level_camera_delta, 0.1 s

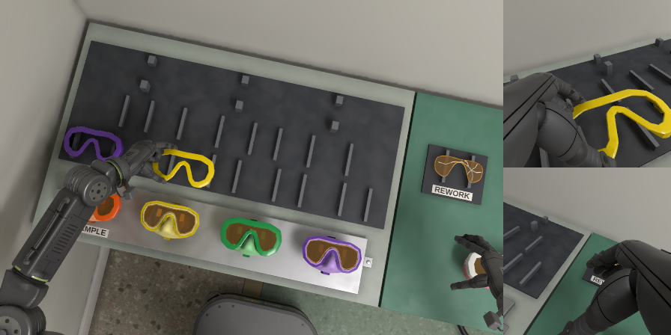R 430 955 -56, -45 89 8, 18 0 98, 81, tips 12 -9 104, 18 87 105, 3 88 106, -10 88 102, -23 85 88. L -177 1055 161, 56 81 -15, -26 0 -97, 46, tips 12 0 105, 13 -79 106, 5 -38 53, -8 -34 48, -18 -34 43. Base. Camera 1146, 1 99 14, 100 -1 0

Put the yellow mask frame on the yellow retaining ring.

R500500500500500500500t500500500i500499500m500500500r500500500l500502499 L484486440499501500485t500487501i500512501m500500500r500500500l500499500 B500500500
